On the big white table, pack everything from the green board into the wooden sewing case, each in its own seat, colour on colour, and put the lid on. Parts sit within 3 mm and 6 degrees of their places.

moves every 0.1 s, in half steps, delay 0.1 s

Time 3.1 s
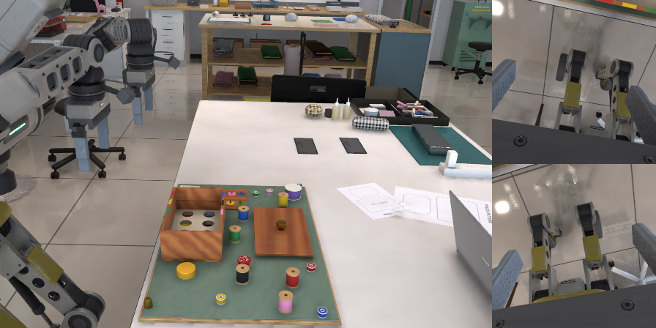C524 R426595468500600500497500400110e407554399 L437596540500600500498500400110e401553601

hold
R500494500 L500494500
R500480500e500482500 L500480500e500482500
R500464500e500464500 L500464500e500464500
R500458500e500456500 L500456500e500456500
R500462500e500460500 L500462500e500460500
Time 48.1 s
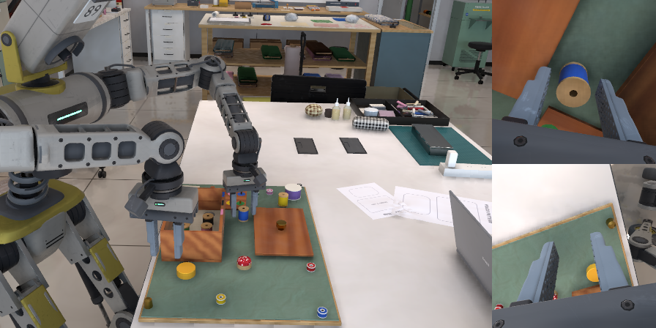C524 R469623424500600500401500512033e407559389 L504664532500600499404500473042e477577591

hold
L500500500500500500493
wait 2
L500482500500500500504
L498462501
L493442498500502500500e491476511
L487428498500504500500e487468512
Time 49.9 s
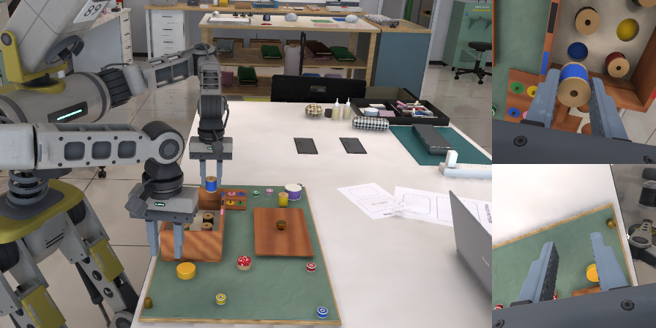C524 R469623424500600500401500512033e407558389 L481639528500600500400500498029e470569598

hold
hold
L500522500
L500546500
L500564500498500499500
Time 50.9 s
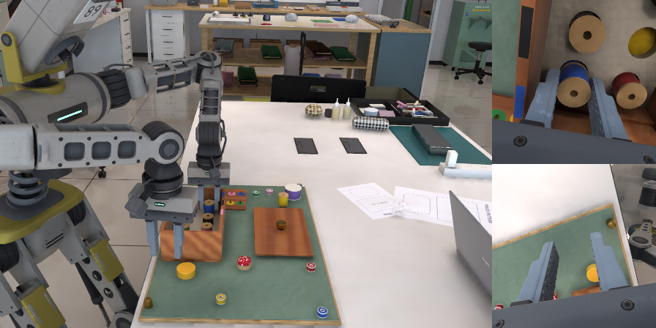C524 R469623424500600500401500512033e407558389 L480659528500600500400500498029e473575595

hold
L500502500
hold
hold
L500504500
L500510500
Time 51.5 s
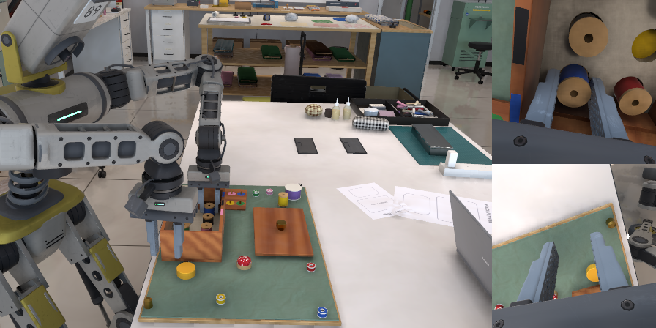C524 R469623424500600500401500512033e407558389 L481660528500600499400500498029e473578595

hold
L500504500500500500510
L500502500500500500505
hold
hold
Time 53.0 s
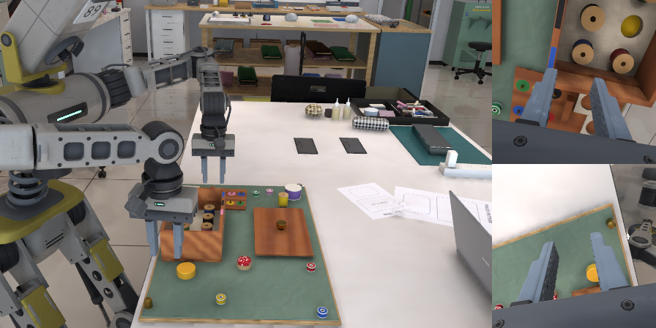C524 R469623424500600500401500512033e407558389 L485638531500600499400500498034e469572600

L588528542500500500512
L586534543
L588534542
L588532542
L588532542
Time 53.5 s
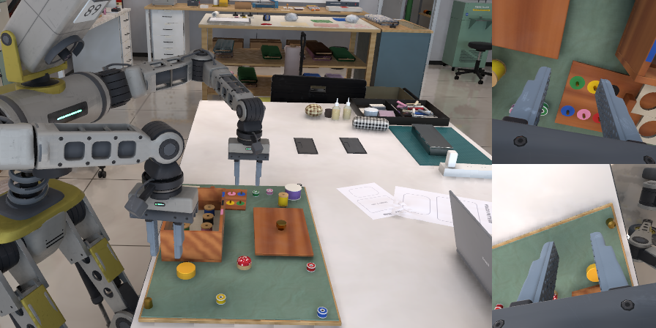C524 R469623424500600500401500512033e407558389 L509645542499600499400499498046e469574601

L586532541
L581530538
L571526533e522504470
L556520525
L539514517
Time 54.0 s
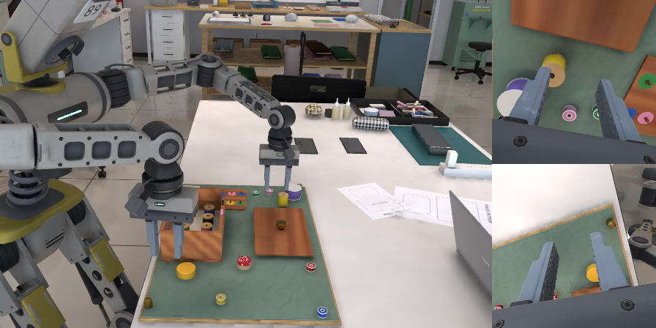C524 R469623424500600500401500512033e407558389 L530653552499600499400499498046e474577594

L524510511
L512504505
hold
L500500500
hold
L500502500
L500514500502502499500
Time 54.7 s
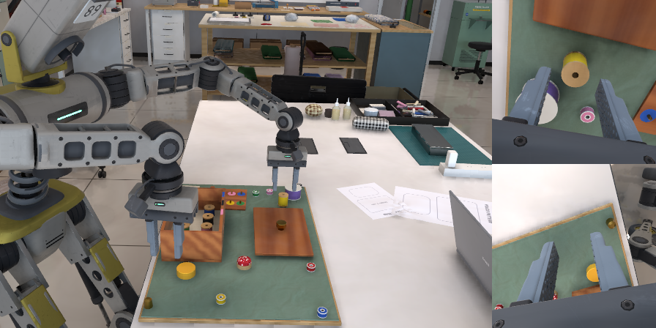C524 R469623424500600500401500512033e407558389 L534655554500600499400500498046e476578591

L498526499
L498534499
L500534500
L500526500
L500516500
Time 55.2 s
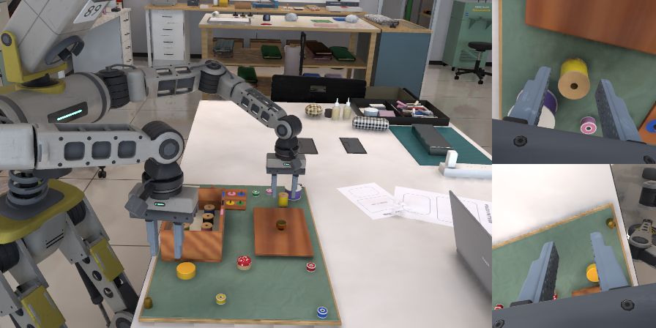C524 R469623424500600500401500512033e407558389 L534661554500600500400500499046e477580590

L500508500
hold
hold
L500500500500500500479
hold
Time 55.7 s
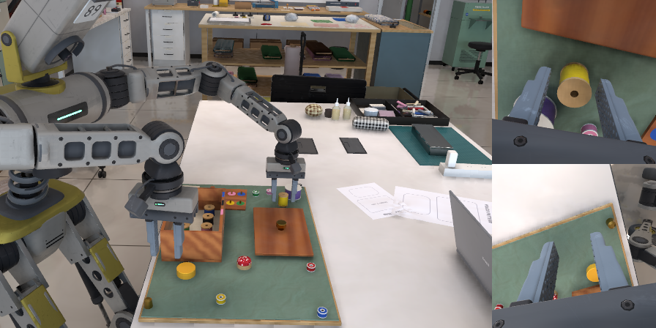C524 R469623424500600500401500512033e407558389 L534664554500600500400500499046e477581589

hold
L500500500500500500493
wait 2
L498482499500500500504
L490464495
L473454485
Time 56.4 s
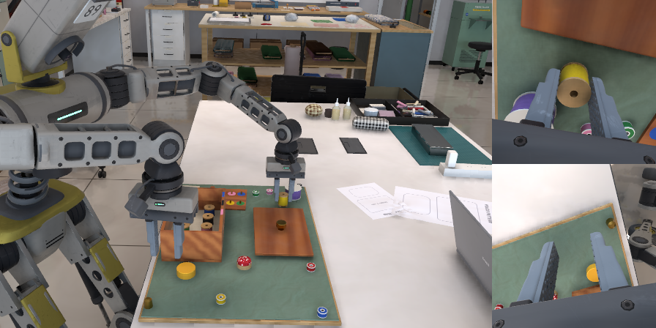C524 R470623424500600500401500512033e407558389 L534663554500600500400500499029e477581590

L454454474e482474524
L437456465e479474527
L425458458
L420460456
L420460456
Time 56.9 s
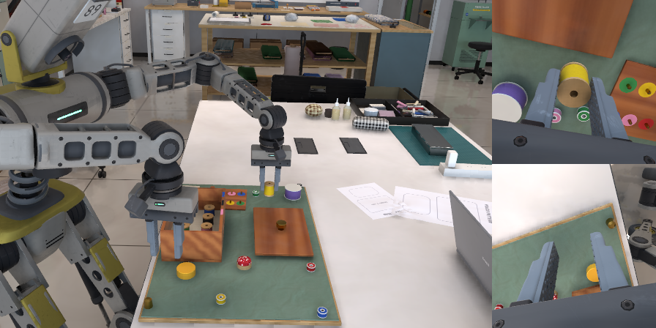C524 R469623424500600500401500512033e407558389 L520651547501600500400501499029e472575596

L417460454
L417462454
L417470454e499486498
L415480453e505484490
L412490452e513486479
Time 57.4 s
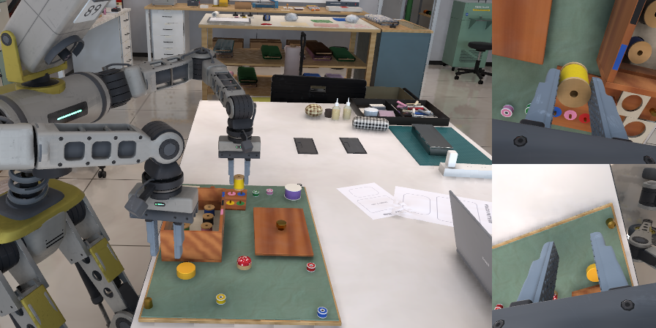C524 R469623424500600500401500512033e407558389 L498641534501600500400501499029e470572599

L411498450
L414502451
L419504454
L431502460
L445502469
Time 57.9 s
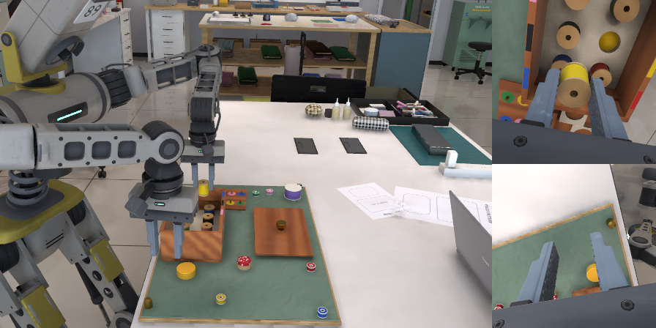C524 R469623424500600500401500512033e407558389 L475640521501600500400501499029e475569592

L460502479
L475500487
L488500493
hold
hold
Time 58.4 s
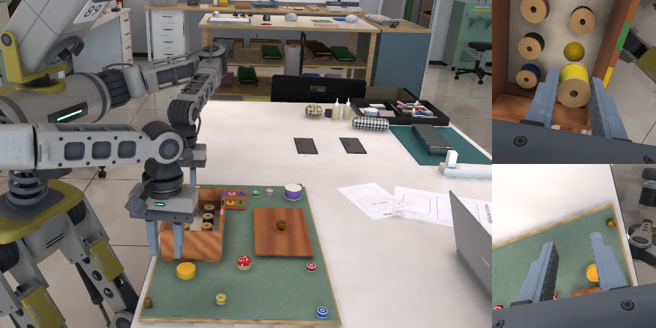C524 R469623424500600500401500512033e407558389 L465640516500600500400500499029e479568585

hold
L502520501
L502544501e506514494
L501564502e510524491
L501570502e510530486
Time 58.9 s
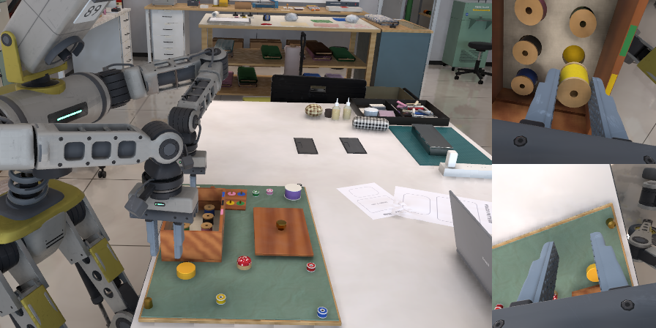C524 R469623424500600500401500512033e407558389 L466646516500600500400500499029e479570584

L501564502
L500550500
L499532498
L500518500
L500508500
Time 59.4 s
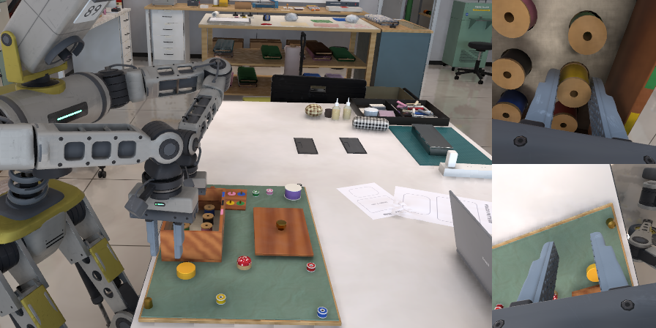C524 R469623424500600500401500512033e407558389 L466660516500600500400500499029e482577581

hold
hold
L500504500
L500510500
hold
L500504500500500500510
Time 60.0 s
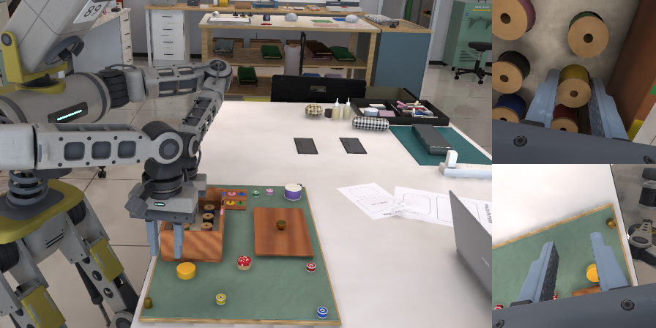C524 R469623424500600500401500512033e407558389 L466661516500600500400500499029e482578581

L502502499500500500505
hold
L500500500
L498496501
L500482500
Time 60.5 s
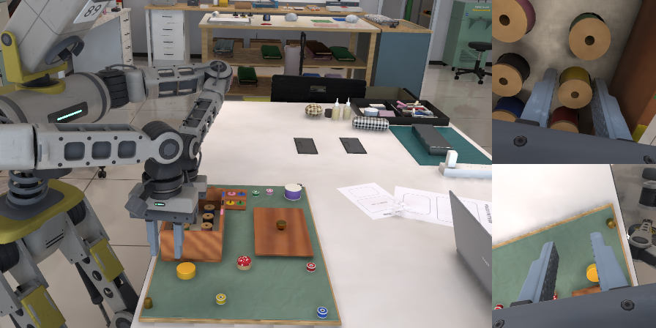C524 R469623424500600500401500512033e407558389 L466662516500600500400500499034e482578581

L500464500
L500444500
L500426500e490460514
L502412499e486452517
L506410505
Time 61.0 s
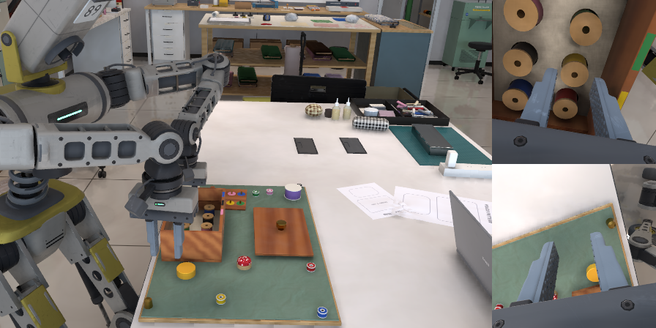C524 R469623424500600500401500512033e407558389 L466650516500600500400500499034e480572583

L530438522
L558474541
L576502552
L582514557500498500534
L584518556
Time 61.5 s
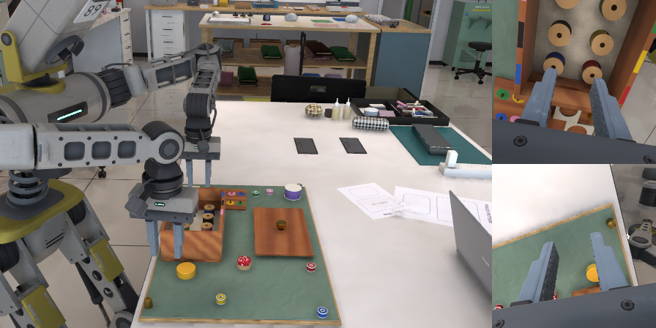C524 R469623424500600500401500512033e407558389 L477637524500600500400500499034e473569595

L584518556502500499500
L584518556
L583518558e488508514
L582520557e492502509
L584520556
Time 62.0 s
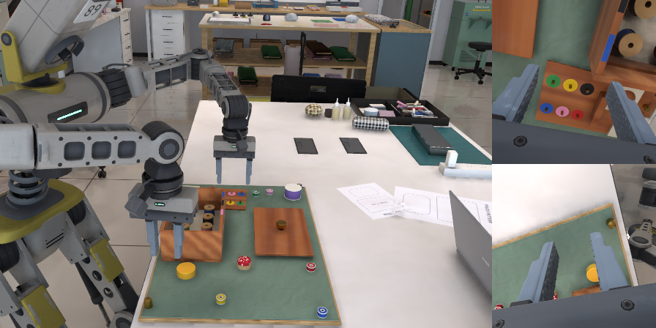C524 R469623424500600500401500512033e407558389 L499642539499600500400499499068e467574602

L583522554
L581524555
L581524555
L581524555
L581524553
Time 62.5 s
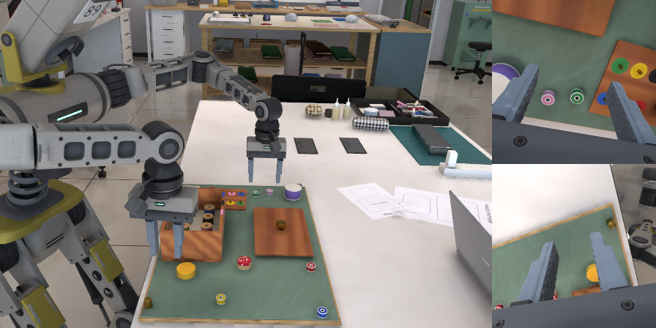C524 R469623424500600500401500512033e407558389 L521648554499600500400499499068e469576600

L576524550e526506467
L565520543e527504465
L552514534
L537510524
L524506516
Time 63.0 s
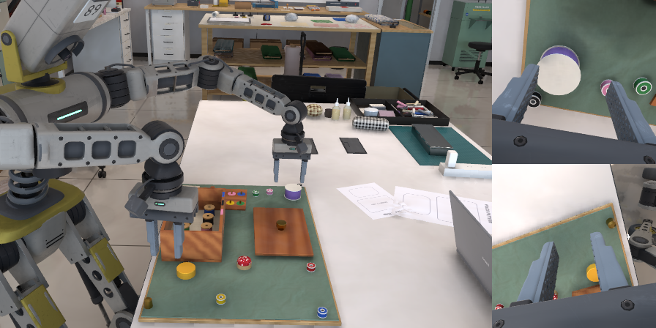C524 R469623424500600500401500512033e407558389 L540654567499600500400499499068e476578592

L511504507
hold
hold
hold
L499512498
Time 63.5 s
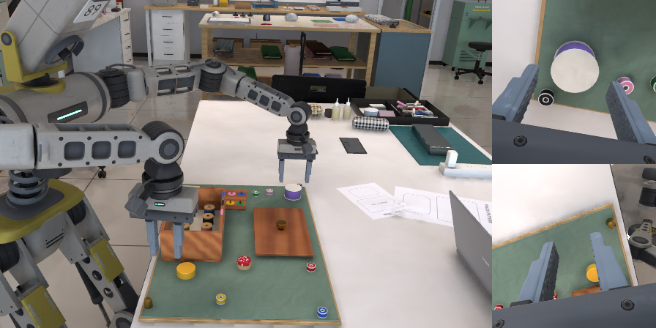C524 R469623424500600500401500512033e407558389 L543655569500600500400500499068e477579590

L499528498
L499536498
L500534500
L502526499
L499516498
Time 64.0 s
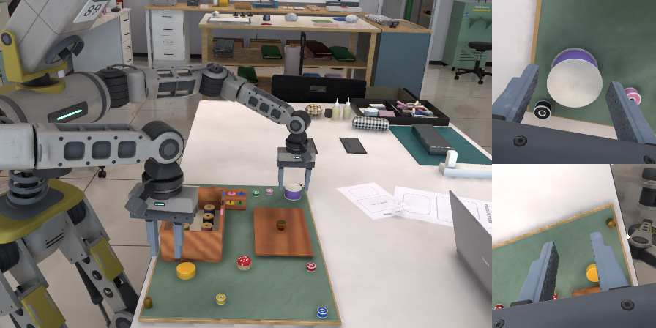C524 R469623424500600500401500512033e407558389 L543662569500600500400500499068e478582588

L500508500
hold
hold
L499500498498500501478
hold
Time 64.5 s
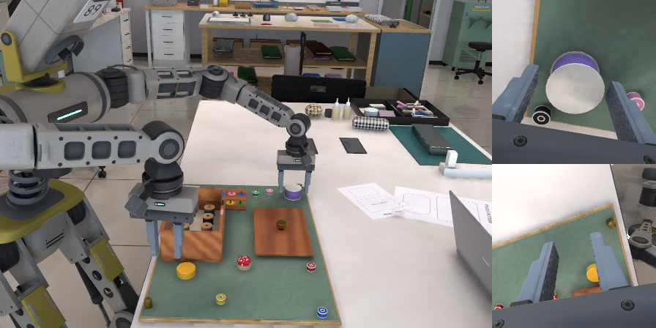C524 R469623424500600500401500512033e407558389 L543664568500600500400500499068e478583588

hold
hold
hold
hold
hold
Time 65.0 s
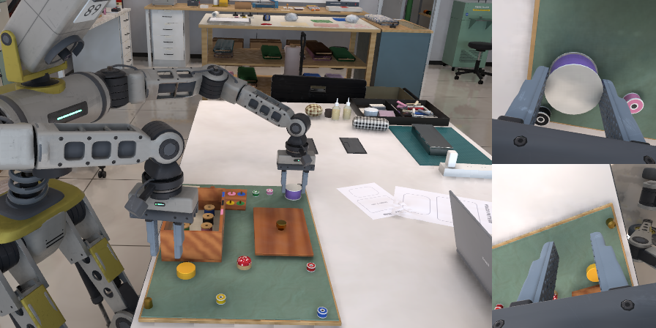C524 R469623424500600500401500512033e407558389 L543664568500600500400500499051e478583588

hold
L498482499502500499494
L491464492
L478458475
L462460457
L447466441e484472522
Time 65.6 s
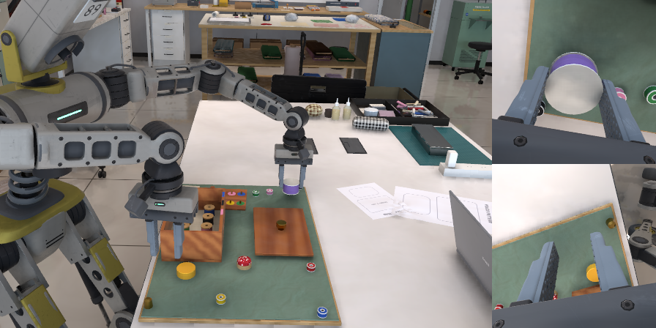C524 R469623424500600500401500512033e407558389 L539657565500600500400500499050e477580591

L435470432e485474519
L432472427e488480514
L434472426
L432474427
L432472427
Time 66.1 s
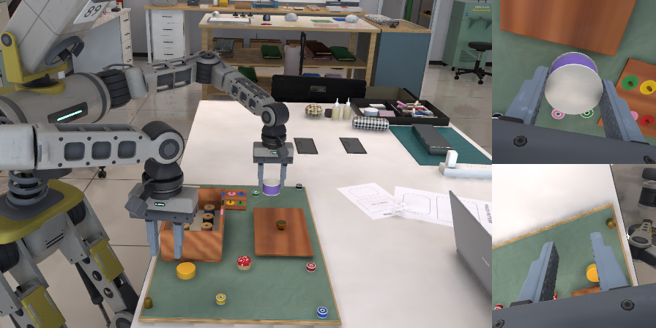C524 R469623424500600500401500512033e407558389 L522649546500600501400500499050e473574595

L434472426
L434474426e513484479
L431476425e515480474
L431478425e519480465
L431484425e520482463
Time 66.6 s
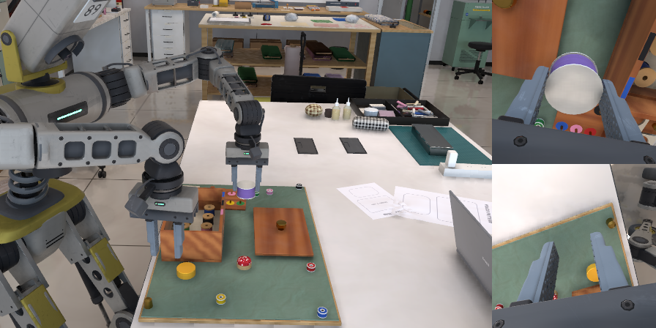C524 R469623424500600500401500512033e407558389 L504642526500600501400500499050e475570591

L431490425e523484453
L431494425e525486444
L431500425e525488438
L433500424e523486432
L434500428
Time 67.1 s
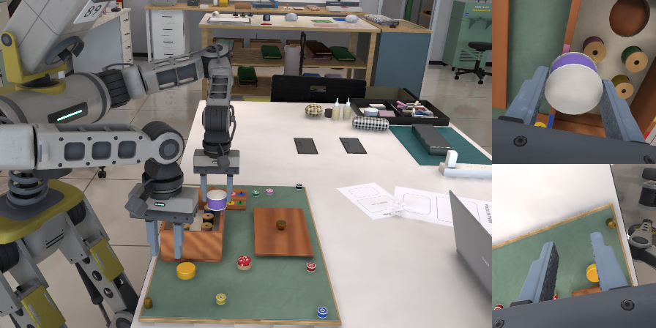C524 R469623424500600500401500512033e407558389 L485640506500600501400500499050e482566577

L444500440498500501500
L456500453
L471498467
L481500479
L491500490
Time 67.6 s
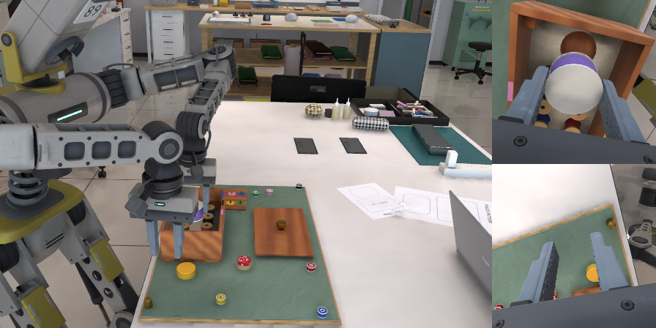C524 R469623424500600500401500512033e407558389 L473640493500600500400500499050e486565561

hold
hold
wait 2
L500520500
L500544500
L500564500e506526486
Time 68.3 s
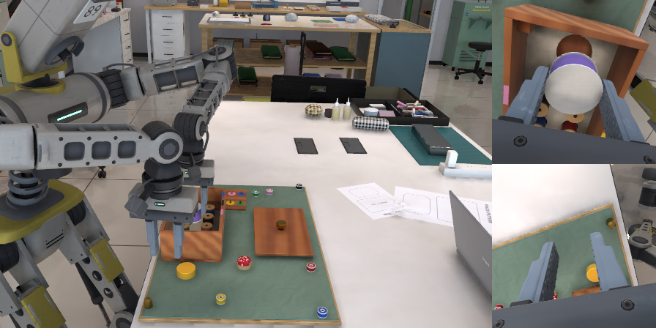C524 R469623424500600500401500512033e407558389 L472641492500600500400500499050e486565560

L500572500
L500564500
L500550500
L500532500
L500518500
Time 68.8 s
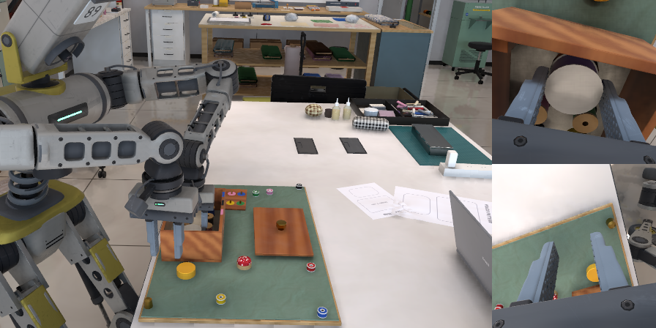C524 R469623424500600500401500512033e407558389 L472658492500600500400500499050e487574556

L500508500
hold
hold
hold
L500504500
L500510500
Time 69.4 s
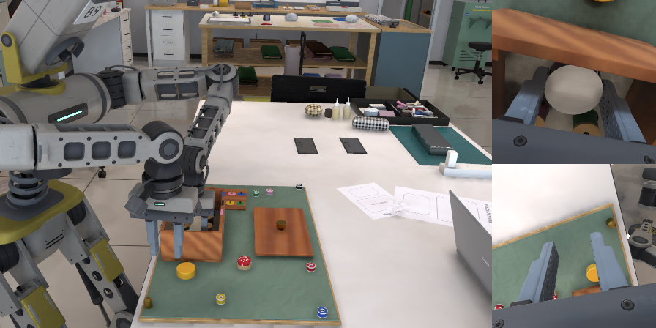C524 R469623424500600500401500512033e407558389 L472660492500600500400500499050e488575556

hold
L500504500500500500510
L500502500500500500506
hold
hold
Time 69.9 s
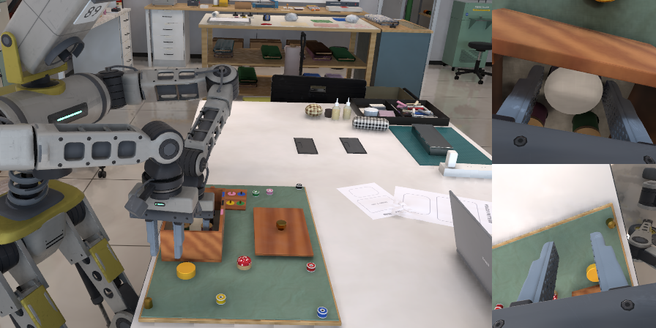C524 R469623424500600500401500512033e407558389 L472662492500600500400500499056e488576555

L500496500
L500482500
L500464500
L500448506
L502440520e492462530
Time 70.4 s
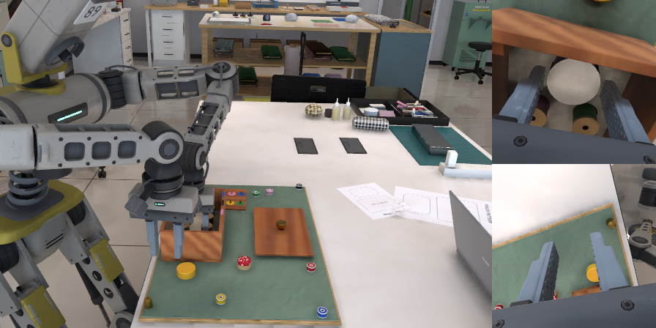C524 R469623424500600500401500512033e407558389 L472657492500600500400500499056e488574556

L507454550e488466562
L508474581500500500474
L508484596500502500500
L511482597
L510482595
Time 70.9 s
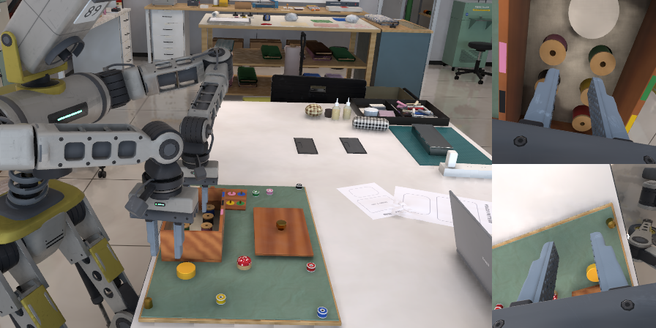C524 R469623424500600500401500512033e407558389 L474647510500600499400500499030e483568575

L510484595502502499500
L511486597e434514598
L511488597e423520597
L510498595501502502500
L510512593
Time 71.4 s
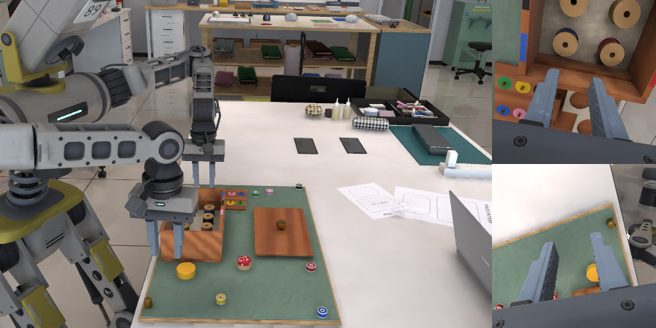C524 R469623424500600500401500512033e407558389 L477643536500600499400500501030e466572603

L510530587502502499500
L507544579
L507544565
L505534551
L505522536
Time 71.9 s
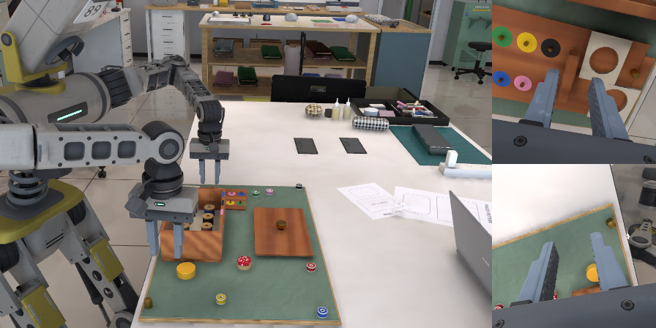C524 R469623424500600500401500512033e407558389 L479652557500600500400500502030e446583618

L503514524
L501508510
hold
hold
hold
L502516499500502500500
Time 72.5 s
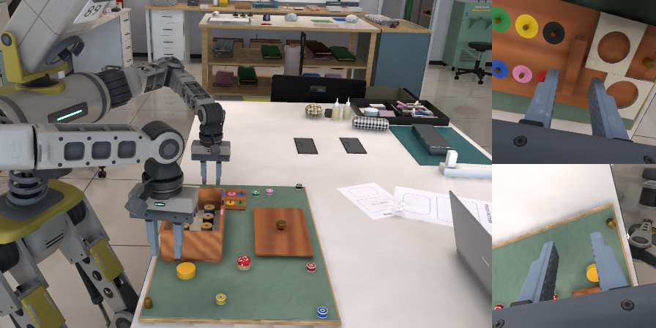C524 R469623424500600500401500512033e407558389 L479655561500600500400500502030e441585620

L502532499
L502538499
L500536500
L500530500
L500518500
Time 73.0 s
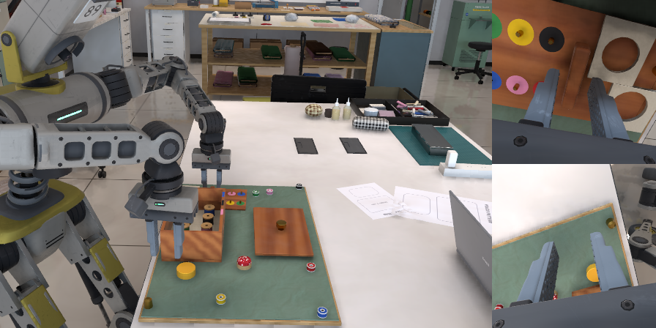C524 R469623424500600500401500512033e407558389 L480662561500600500400500503030e444584619

L500508500
L500502500
hold
L500500500500500500478
hold
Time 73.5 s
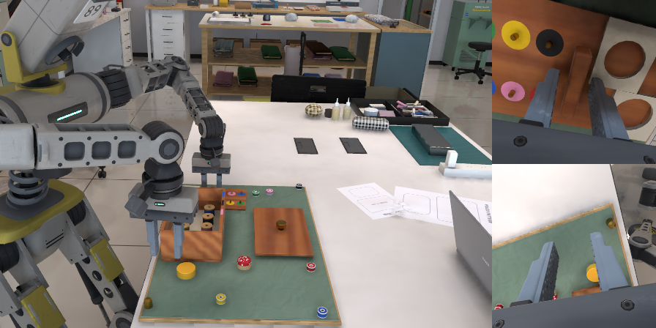C524 R469623424500600500401500512033e407558389 L480665561500600500400500503030e445584618

hold
hold
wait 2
L500480500
L500460500
L499438496500496500500
